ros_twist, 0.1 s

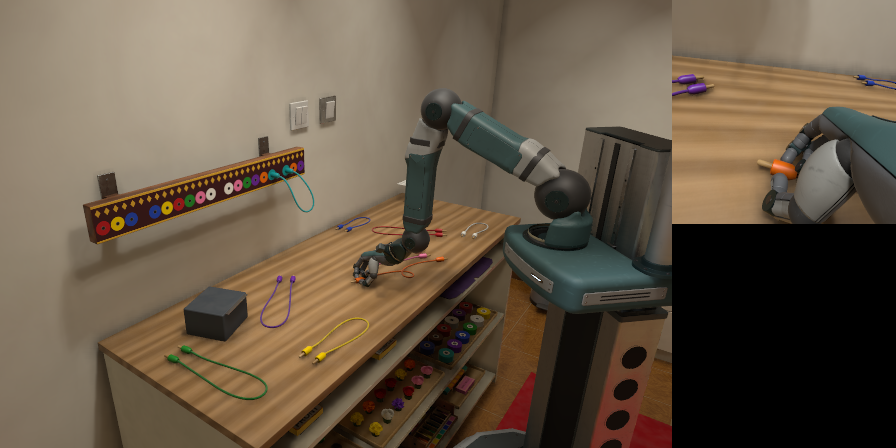R 456 -318 798, 49 11 -87, 25 -97 2, 4, tips 18 33 107, 18 61 108, 6 43 74. Base. Camera 710 968 1506, -13 -92 -37, -99 15 0

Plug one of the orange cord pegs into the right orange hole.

twist: {linear: {x: 0.000, y: 0.000, z: 0.000}, angular: {x: 0.00, y: 0.00, z: 0.00}}
gripper: {position: 0.000}
thumb: {thumb_x: 0.000, thumb_y: 0.024, thumb_z: -0.014}
index: {index_x: 0.000, index_y: -0.016, index_z: -0.009}
middle: {middle_x: 0.000, middle_y: 0.000, middle_z: -0.016}
cmd_vel: {linear: {x: 0.000, y: 0.000}, angular: {z: 0.00}}
